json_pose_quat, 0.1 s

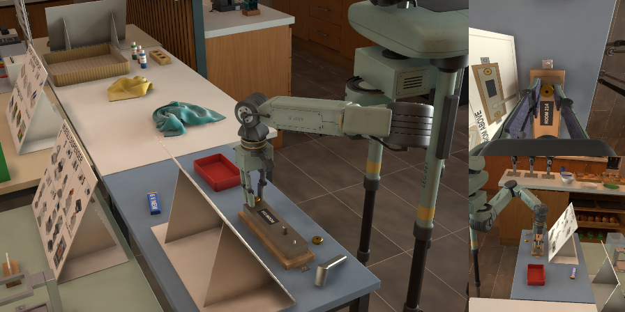R 582 61 873, 0 0 -100, -99 -17 0, 23. Base. Camera 951 1171 1621, -24 -85 -47, -95 29 -4
{"arm": {"position": [0.582, 0.061, 0.873], "rotation": [0.000, -0.766, 0.643, -0.001], "gripper": 0.023}, "base": [0.000, 0.000, 0.000]}

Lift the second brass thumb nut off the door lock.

{"arm": {"position": [0.583, 0.057, 0.887], "rotation": [0.000, -0.719, 0.695, -0.001], "gripper": 0.016}}
